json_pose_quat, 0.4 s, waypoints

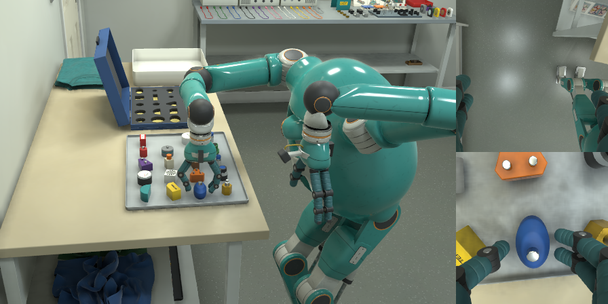R 465 39 34, 0 0 -100, -97 23 0, 49, tips 0 -33 146, 12 32 147, -12 32 146. L 325 425 211, 1 0 -100, 0 -100 0, 126, tips 0 75 145, 12 -74 147, -12 -74 147. Base. Camera 812 1285 827, -29 -84 -46, -95 31 4
{"right": {"position": [0.465, 0.039, 0.034], "rotation": [0.001, -0.622, 0.783, 0.002], "gripper": 0.049, "thumb": [0.000, -0.033, 0.146], "index": [0.012, 0.032, 0.147], "middle": [-0.012, 0.032, 0.146]}, "left": {"position": [0.325, 0.425, 0.211], "rotation": [0.000, -1.000, -0.001, -0.004], "gripper": 0.126, "thumb": [0.000, 0.075, 0.145], "index": [0.012, -0.074, 0.147], "middle": [-0.012, -0.074, 0.147]}, "base": [0.000, 0.000, 0.000]}

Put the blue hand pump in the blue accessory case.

{"right": {"position": [0.465, 0.039, 0.032], "gripper": 0.039, "thumb": [0.000, -0.027, 0.146], "index": [0.012, 0.027, 0.147], "middle": [-0.012, 0.027, 0.146]}}
